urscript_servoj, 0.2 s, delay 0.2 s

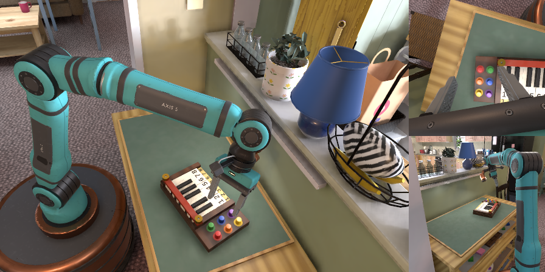R joints 0 12 85 -19 90 -68, 753 -65 217, -13 -32 -94, -94 35 1, 70. Camera 805 -502 863, -19 70 -68, 95 31 5
servoj([-0.0085, 0.2102, 1.4894, -0.3240, 1.5794, -1.1814])
rq_move(93)

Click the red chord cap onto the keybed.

halt
